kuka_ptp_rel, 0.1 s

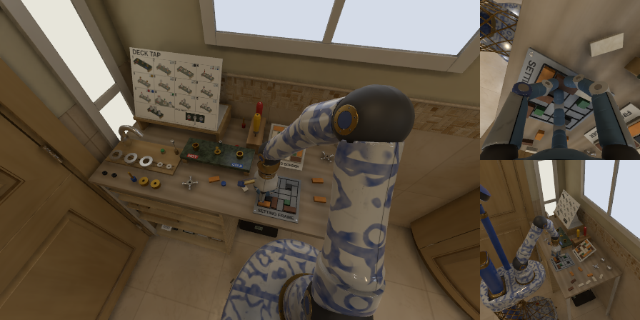R joints -8 33 22 123 -25 30 50, 393 175 38, -2 -1 -100, 100 0 -2, 12, tips 0 -11 145, 15 7 146, -14 6 146. Torso joints 585. Base. Camera 12 170 751, 58 15 -80, 25 -97 0

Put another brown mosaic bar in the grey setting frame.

PTP_REL {A1 -0.28, A2 0.39, A3 -0.28, A4 -0.06, A5 -0.29, A6 -0.34, A7 0.29}
GRIP(0.0)
